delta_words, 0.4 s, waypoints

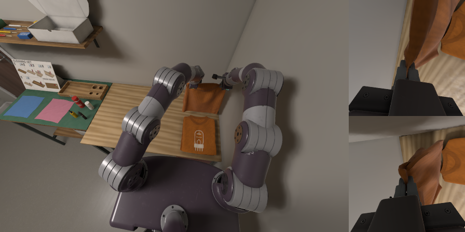R 320 617 632, 4 83 55, -6 55 -83, 8. L 121 618 644, 4 83 55, -6 55 -83, 8. Base. Camera 1825, 0 85 53, 100 0 0

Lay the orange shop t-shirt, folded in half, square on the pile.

R right 4 away 4 tipaway 1 cw 2 close 2 L right 6 away 12 tipaway 1 cw 2 close 3 B500500500
